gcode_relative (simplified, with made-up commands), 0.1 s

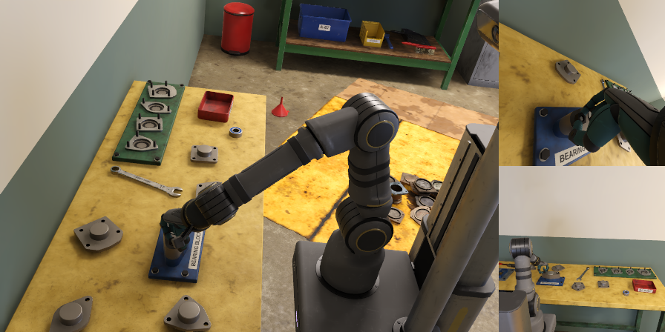R 461 44 66, 2 -3 -100, 69 -72 3, 4, tips 16 27 90, 15 50 91, 5 38 53. Base. Camera 355 809 836, -4 -81 -58, -99 -3 11

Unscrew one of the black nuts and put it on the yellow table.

G91 G1 X0.5 Y0.1 Z-0.2 A0.0 B0.2 C8.0 S0.0
